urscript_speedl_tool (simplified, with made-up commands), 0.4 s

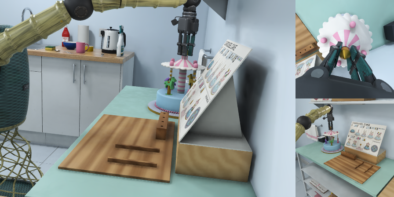R 181 127 1386, 0 100 0, 77 0 64, 25. Base. Camera 1244, 2 25 97, 100 -8 0

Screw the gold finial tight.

speedl(in_tool([0.000, -0.001, 0.000, 0.02, 0.01, 1.98]), a=5)
rq_move(255)
set_base([0.000, 0.000, 0.000])
